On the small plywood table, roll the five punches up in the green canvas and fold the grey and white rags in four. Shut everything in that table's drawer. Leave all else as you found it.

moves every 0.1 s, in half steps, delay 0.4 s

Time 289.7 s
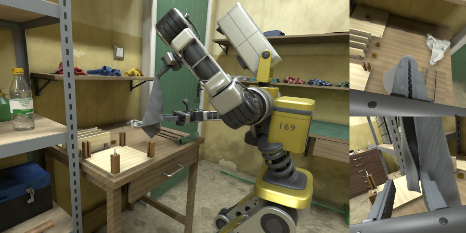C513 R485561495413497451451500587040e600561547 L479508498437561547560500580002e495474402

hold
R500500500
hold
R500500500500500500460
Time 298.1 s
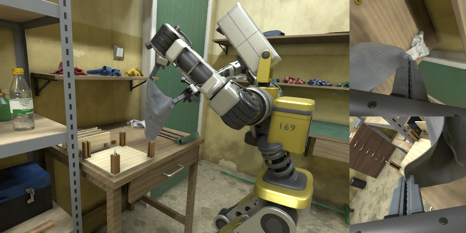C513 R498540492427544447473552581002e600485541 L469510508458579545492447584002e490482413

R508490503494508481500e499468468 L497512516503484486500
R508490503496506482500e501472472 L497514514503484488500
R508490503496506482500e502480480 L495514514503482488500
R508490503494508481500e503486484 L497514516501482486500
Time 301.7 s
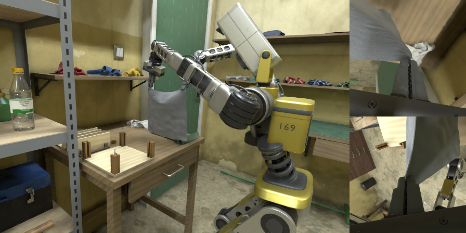C513 R509526495462577448545564562002e600468524 L465526527480593532414468539002e512502453

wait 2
R500504502e499508508 L496504504e472490477
R500510502e499510514 L495510506502500502500e446482459
R500516502500500498500e497510514 L494520503504500502500e444484455
R500520502502500498500e495510512 L495524508508500503500
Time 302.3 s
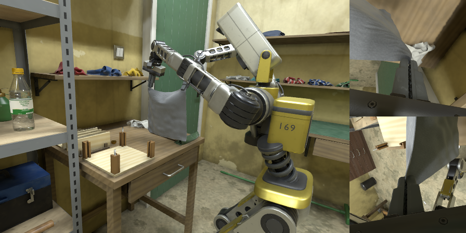C513 R509526495462577448545564562002e600468524 L465526527480593532414468539002e512502453

R500526504502502498500e493514515 L493530507510500505500
R498532502502502496500e490518519 L491534507510500505500
R494532495502500496500e484518517 L488534499508500503500
R489530489504500498500e481516512 L487534491504500502500
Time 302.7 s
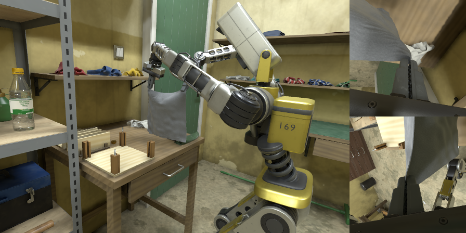C513 R509528495463577449545564562002e600470527 L464529528479592534414466539002e501499445

R486530483504500498500e477516510 L485530485
R484530478e473516508 L484528480
R484528476502500498500e471516505 L482528476
R482526476502500498500e470514503 L482528474
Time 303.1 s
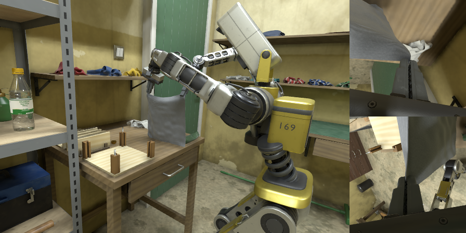C513 R508535495464579450547562563002e597474530 L462536529476589539415461536002e494499438

R482526476502500498500e468508497 L482526474
R482526474502500498500e467504489 L480524476498500498500
R482524474502500498500e467502485 L480526474
R480524476502500498500e467502483 L482524474498500498500
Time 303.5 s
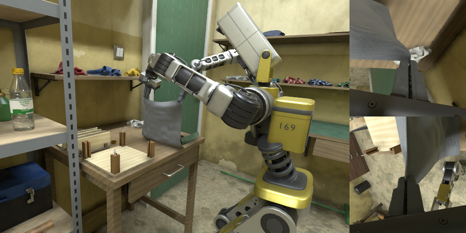C513 R505541490465580452548559565002e591477531 L459542524475588540416460536002e488501432

R484520478502502498500e471500485 L484520478498500498500
R488518481502502498500 L486518483
R491512487 L489514487498500500500
R493510491 L493510489
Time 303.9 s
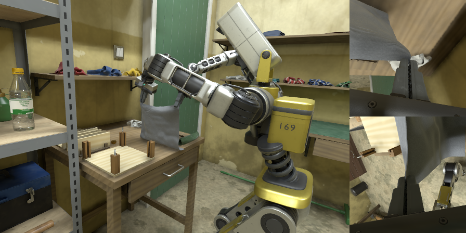C513 R501547485466582453548558566002e584478529 L455548519476589539415462537002e484502427

R496504496
hold
hold
hold
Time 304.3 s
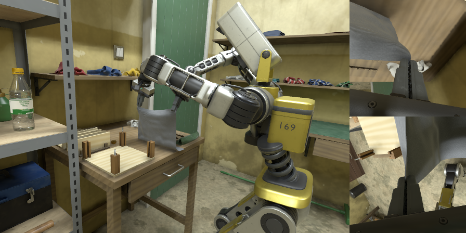C513 R498550481467583455549556566002e580478527 L452551515477590538415463537002e483503424

hold
hold
hold
hold
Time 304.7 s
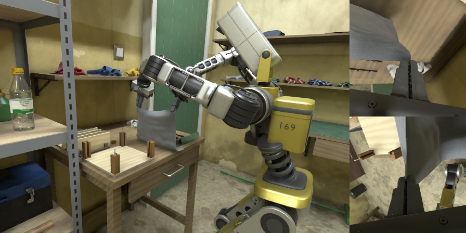C513 R498551481467582454549557566002e580478527 L452552515477590538415463537002e483503424

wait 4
R498504496 L496504498
R495508491502500498500 L495508493
R491514487 L491514487
R490518483 L490516483498500500500
R488522481 L488520481
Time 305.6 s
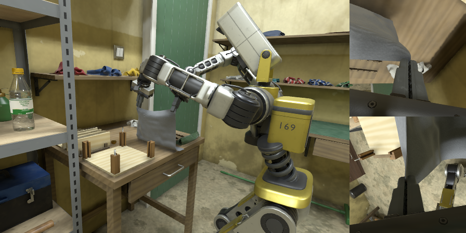C513 R497551481466582454549557566002e580478526 L451552515477590538415463537002e482503424

R486524477 L486526479
R486526475502500500500 L484528476498498498500
R486526473 L482526474
R484526474 L484524474
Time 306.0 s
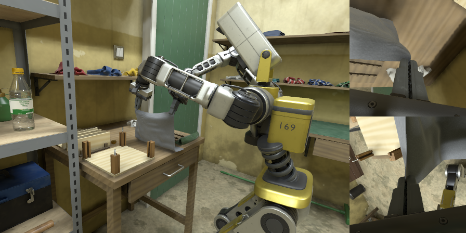C513 R495555477467583455550555567002e575479524 L449555511477590537415463538002e481505421

R484526474500500498500 L484526474
R484526474 L486528477
R486526475502500498500 L484526476498500498500
R486526475 L484526476
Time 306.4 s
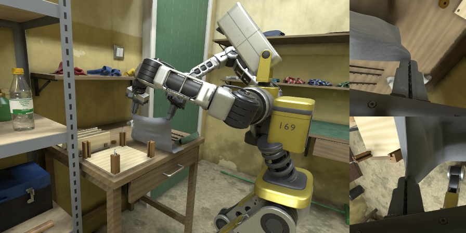C513 R492560472467584456550555567002e569481520 L446561506478591536415464538002e478507417

R486526477 L484526476498500500500
R488526479 L488526479
R493524485502500500500 L493522485498500500500
R506518501502500498500 L504518502
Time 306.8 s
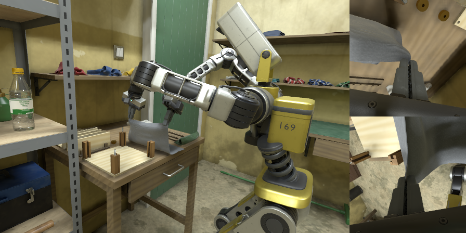C513 R489566466468584457550554568002e563483516 L443567501479591535414465538002e476509413

R521514516 L516514518498500498500
R526512526502500498500 L524512526
R528512527 L527510531498500498500
R528510527502500498500 L526512528
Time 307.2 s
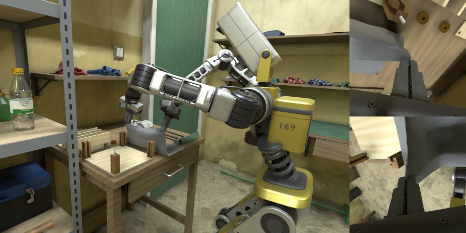C513 R488571463469585457550553569002e560485514 L441572498479591534414466538002e475511411

R528512527502500498500 L526512528498500500500
R526514526502500498500 L526512528498500500500
R526516526 L524514526
R524518526 L522520524
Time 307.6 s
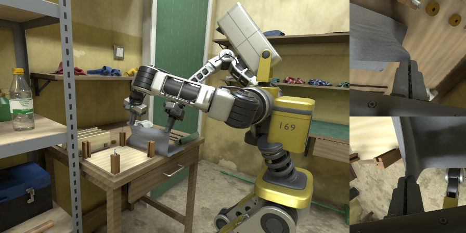C513 R494573469470586458551552569002e563484518 L447574504480592533414467539002e477513417

R522524524 L520524524
R520526522 L518526524
R518526522 L518526524
R516522520 L516524520
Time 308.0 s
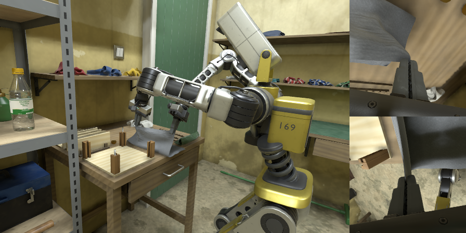C513 R499577475470586459551551569002e567485522 L452578510480593532414468539002e479514423

R514518517 L512518517
R511514513 L509512513
R507512509 L507510509
L504506504
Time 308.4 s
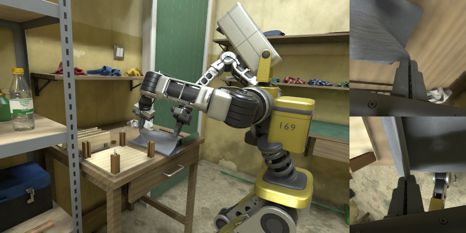C513 R503582479470586459551551569002e568487526 L456583515480593532414468539002e481517428

hold
hold
hold
hold
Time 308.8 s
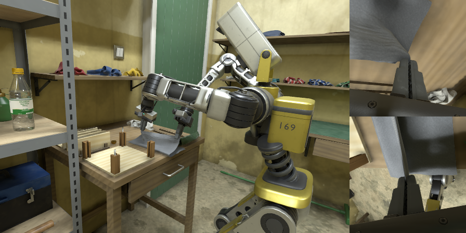C513 R505585482470586459551551570002e569488528 L457585517480593532414468539002e482518430

hold
L498500500
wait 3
R502502502 L502502502
R503506506 L503506506
R507510509 L505510509
R511512511 L507514511
R513516515 L509516513
R514520517 L511520515
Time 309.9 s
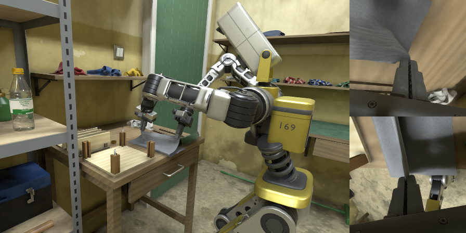C513 R505585482470586459551551570002e569489528 L457586517480593532414468539002e482519431

R514522517 L511522515
R514522517 L511522515
R515522515 L511522513
R513522515 L509522513
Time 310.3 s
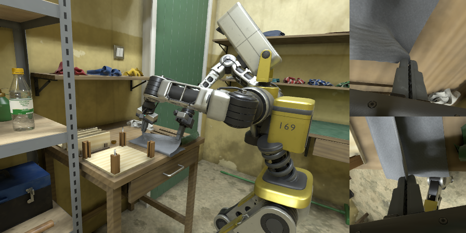C513 R507588485470586459551551570002e570491530 L459589520480593532414468539002e484521434

R511520511 L507520511
R509518509 L505518509
R507514507 L503512506
R505510507 L501508506
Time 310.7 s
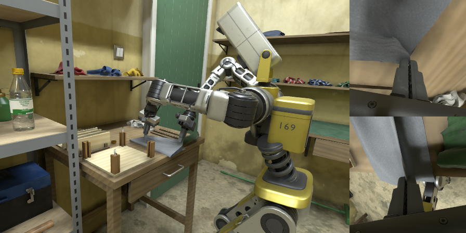C513 R510592488470586459551551569002e571494534 L462594523480593532414468539002e486524437

hold
hold
hold
hold
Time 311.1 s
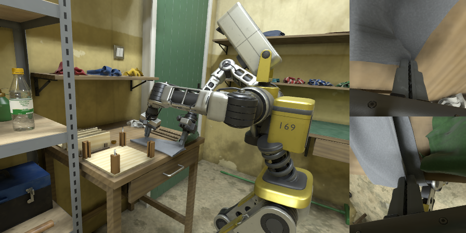C513 R511596490470586459551551570002e572496535 L463597524480593532414468539002e487527439

R500500500500500498512 L500502500500500500514
hold
hold
R500500500
hold
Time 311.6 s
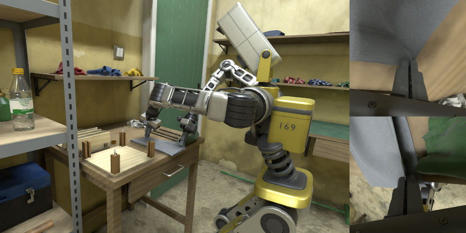C513 R512596491471586459551550570002e572496535 L463597525480593532414468539015e487527439

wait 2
R500498502 L500496502
R502494502 L500490502
R504490504 L502482502
R505490507 L502478502
R507490507 L500476502
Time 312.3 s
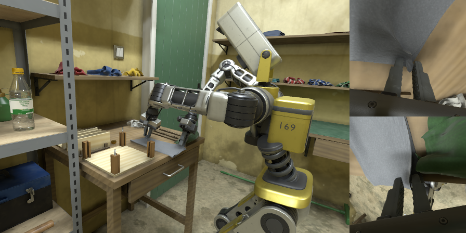C513 R512596490471587459552550570014e572496535 L463597525480593532414468539015e487527439

R507490507 L502478504
R505490507 L502482502
R504492504 L500486502
hold
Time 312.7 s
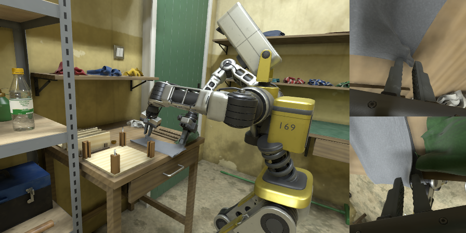C513 R513594492471587459551550570014e574494536 L463593525480593532414468539016e487524439

R500500500
hold
hold
R502498500502498502514 L500496498500500500512
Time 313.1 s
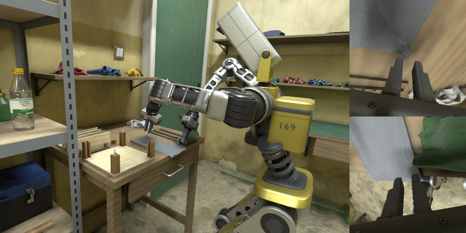C513 R514592493471587459551550570014e576493536 L463590526480593532414468539016e487523439

R502494498506494505500 L500492496
R504490496509488507500 L499486492498500500500
R506488497511484507500 L497482490498500498500e497484494
R511486495511482509500 L497476488498500498500e497476494
R511482495515480511500 L497474486496500498500e497478490
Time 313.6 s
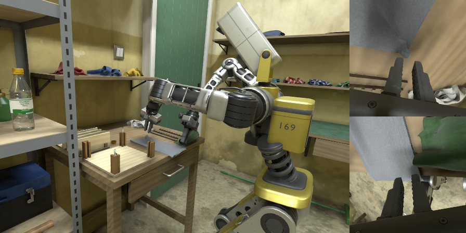C513 R514592493470587460550550571028e576492536 L463589525480593532414468539028e487522438

R511482495517478512500 L497472484e493482487
R511482495517476510500 L495472484498500498500
R511482493515476511500e513478491 L495472484498500498500
R511480493515478511500e515480493 L497472484496500500500
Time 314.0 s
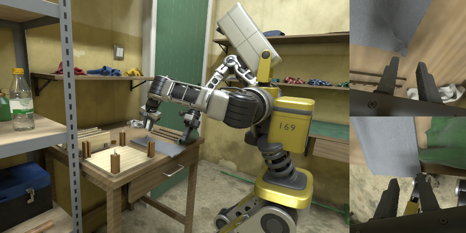C513 R516589492469588463538547580028e577487532 L463585523481593531413470540028e486518437

R511480495515478511500e513478487 L497472484496500500500
R511482493515478511500e510476483 L495474484
R509490489517478510500e500478476 L494476481498500498500
R503496486519478508500e489478467 L496478480496500498500
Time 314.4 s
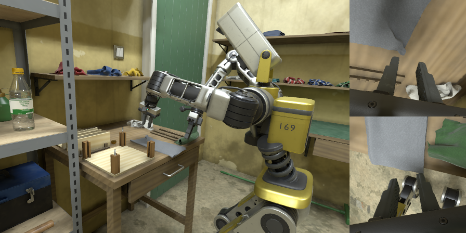C513 R518585490467589469519538590028e579482529 L462579519482594529413471540028e485514433

R502504482519478508500e480480458 L496480478496500498500
R502508482521480508500e472478451 L494484475498502496500
R502510480522480506500e471480445 L494488473498504496500
R500508478520480506500e476488456 L495490471496504496500
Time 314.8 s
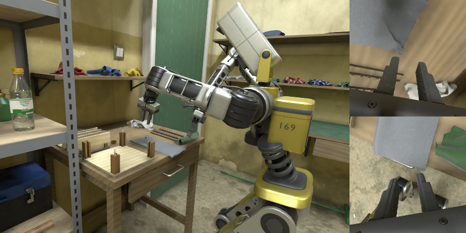C513 R520582489465590475501527596028e579477524 L461573516483595527413473541028e483511430

R502510480519480508500e483506488 L495492469496504496500
R500508482521480508500e485516509 L495492469496504498500
R498508480521480508500e481516506 L495492469496504498500
R500508480521478508500 L493492469496502496500
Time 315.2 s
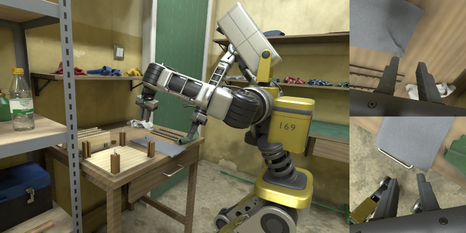C513 R520584484463592483485512598028e573473513 L460570510486596526413476543028e481509425

R500506478521478508500 L493492467498502496500
R500506480519480508500 L495494469498504496500
R500508480520480506500 L495494469496504496500
R498508480522480506500 L495494469496504496500
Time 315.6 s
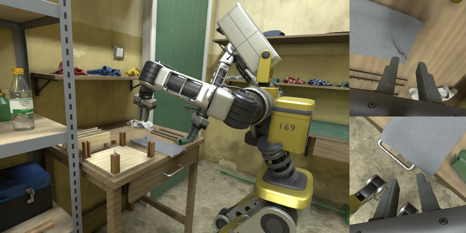C513 R520586480460591492470495595028e570476514 L459568503489597523414479546028e479508420

R498508478521480508500 L493492467496504498500
R500508478521478508500e475504462 L493492467498504498500
R502508480521480508500 L495492469496504496500
R500508480519480508500e475512470 L495492469496504496500
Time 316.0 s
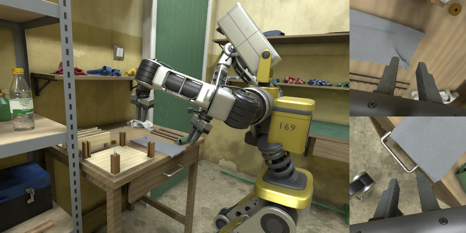C513 R520587476456590499456479587028e564478509 L458567497493597522414483549028e477507414

R496516480520480506500e467528483 L493492469496502496500
R490526479522482506500e457544484 L493494469496502496500
R484546480526484506500e444568481 L493494467498504496500
R479562484526486506500e440586478 L495492469498504498500
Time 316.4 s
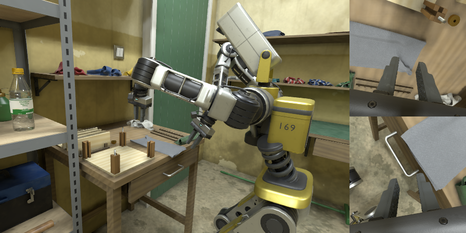C513 R520589471450586506445463575028e559479501 L456565490496598520415486552028e476506408

R479562486524490504500e448586479 L494494473496504498500
R481552488520492504500e462574480 L496496478
R485540489514494503500e473556486 L497496484498502498500
R491528493510494503500e483540488 L497496488
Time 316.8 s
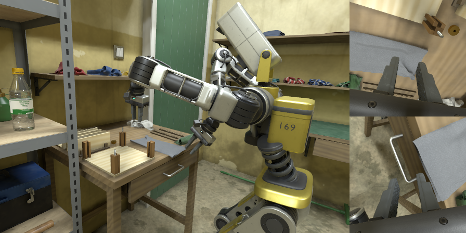C513 R517598466444582515438447557028e548493497 L455563482499598518417489554028e475506403

R496514498e492522495
hold
R500500500
hold
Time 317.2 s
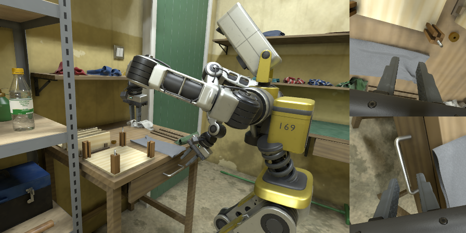C513 R514607464442578521437440548028e541506493 L454562478501599517417491555028e474505400

R500502500
R498506502502500502500e498512504
R496510504504500504500e495524508
R491516505506500505500e493536511
R489524505505500507500e491546511 L500500500
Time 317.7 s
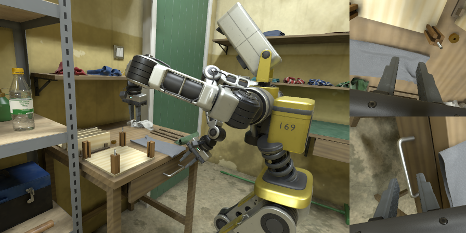C513 R513608464441578522436439547028e541507494 L454562478501599516417492555028e474505400

R487530507507500511500e491558509
R485534509507500513500e495568516
R481536510505500509500e498562518
R477534514e504552524
